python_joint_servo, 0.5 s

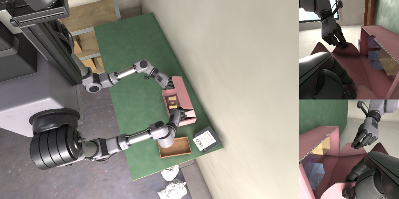R joints -3 -8 105 49 -51 -122, 535 -105 161, 86 4 -50, 5 98 17, 0, tips 15 41 124, 21 53 125, 5 54 125, -12 42 56, -28 39 51. L joints 2 -3 100 57 -56 -125, 550 100 163, 85 -16 -50, 8 98 -19, 0, tips 15 -38 124, 21 -50 126, 5 -51 125, -12 -43 55, -28 -40 51. Torso joints 634. Base. Camera 267 -379 1057, 10 43 -90, 95 -30 -3
right.servo_j([-0.056, -0.132, 1.826, 0.855, -0.891, -2.122])
right.gripper.move(0.000)
right.move_thumb(0.015, 0.041, 0.124)
right.move_index(0.021, 0.053, 0.125)
right.move_middle(0.005, 0.054, 0.125)
right.move_ring(-0.012, 0.042, 0.056)
right.move_little(-0.028, 0.039, 0.051)
left.servo_j([0.032, -0.056, 1.745, 1.000, -0.986, -2.175])
left.gripper.move(0.000)
left.move_thumb(0.015, -0.038, 0.124)
left.move_index(0.021, -0.050, 0.126)
left.move_middle(0.005, -0.051, 0.125)
left.move_ring(-0.012, -0.043, 0.055)
left.move_little(-0.028, -0.040, 0.051)
torso.move(0.634)
base.move(0.000, 0.000, 0.000)

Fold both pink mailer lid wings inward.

right.servo_j([-0.064, -0.106, 1.841, 0.908, -0.939, -2.148])
right.move_thumb(0.017, 0.058, 0.116)
right.move_index(0.020, 0.044, 0.121)
right.move_middle(0.005, 0.045, 0.120)
right.move_little(-0.027, 0.039, 0.052)
left.servo_j([-0.047, -0.081, 1.826, 0.955, -0.953, -2.155])
left.move_thumb(0.018, -0.056, 0.117)
left.move_index(0.020, -0.040, 0.121)
left.move_middle(0.005, -0.043, 0.120)
left.move_little(-0.027, -0.040, 0.051)
